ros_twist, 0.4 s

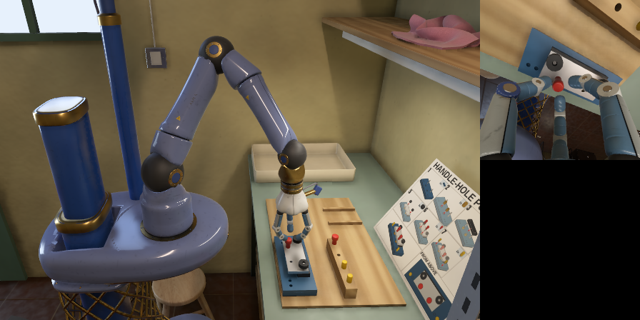R 410 -30 104, 5 -1 -100, -6 -100 1, 29, tips 0 -23 146, 20 11 146, -19 11 146. Base. Camera 229 -823 744, 4 89 -45, 100 -5 -1

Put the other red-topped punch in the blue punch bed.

twist: {linear: {x: 0.212, y: 0.030, z: 0.021}, angular: {x: -0.09, y: -0.42, z: 0.59}}
gripper: {position: 0.029}
thumb: {thumb_x: 0.000, thumb_y: 0.000, thumb_z: 0.000}
index: {index_x: 0.000, index_y: 0.000, index_z: 0.000}
middle: {middle_x: 0.000, middle_y: 0.000, middle_z: 0.000}
cmd_vel: {linear: {x: 0.000, y: 0.000}, angular: {z: 0.000}}
